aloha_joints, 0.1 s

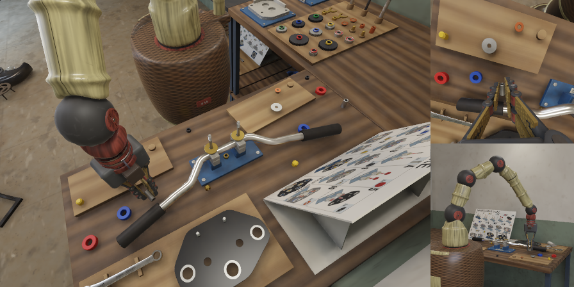R joints 31 20 34 90 -1 37 -51, 508 -289 901, -2 0 -100, -37 93 0, 13. Torso joints 249. Camera 807 -197 1422, -54 20 -82, 43 90 -7
[0.538, 0.342, 0.598, 1.567, -0.020, 0.646, -0.897, 0.09, 0.249]

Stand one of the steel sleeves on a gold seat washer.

[0.474, 0.380, 0.557, 1.521, -0.133, 0.818, -0.558, 0.00, 0.249]
